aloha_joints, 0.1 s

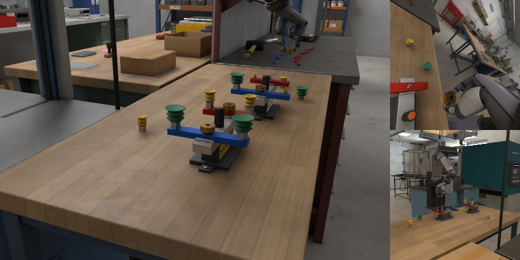R joints 160 13 -18 103 145 81 -39, 354 -380 1064, 0 0 -100, -84 -54 0, 11, tips 12 23 104, 12 56 105, 5 38 53, -8 36 47. Torso joints 774. Base. Camera 328 615 1204, 25 -90 -37, -96 -28 2
[2.787, 0.231, -0.323, 1.792, 2.533, 1.407, -0.682, 0.14, 0.012, 0.023, 0.104, 0.012, 0.056, 0.105, 0.005, 0.038, 0.053, -0.008, 0.036, 0.047, 0.774, 0.000, 0.000, 0.000]

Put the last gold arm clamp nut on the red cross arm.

[2.790, 0.222, -0.316, 1.798, 2.538, 1.410, -0.675, 0.00, 0.014, 0.038, 0.099, 0.015, 0.041, 0.100, 0.005, 0.038, 0.053, -0.008, 0.036, 0.047, 0.774, -0.006, -0.021, 0.000]
